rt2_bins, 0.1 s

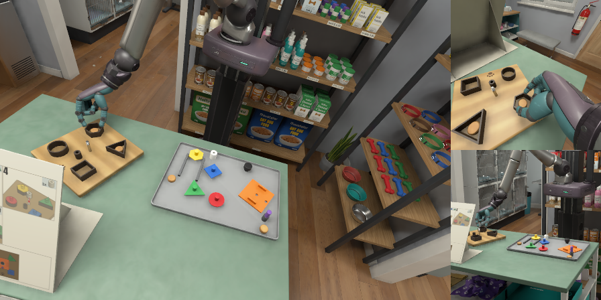R 588 -264 63, 44 29 -85, 55 -84 -1, 22, tips 16 21 125, 15 72 126, 6 43 69, -10 41 61, -21 40 55. Base. Camera 997 253 633, -69 -11 -72, -36 91 21

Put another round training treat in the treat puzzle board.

0 129 138 133 128 128 136 189 128 130 128 128 126 128 128 127 130 128 128 129 128 128 129 128 128 128
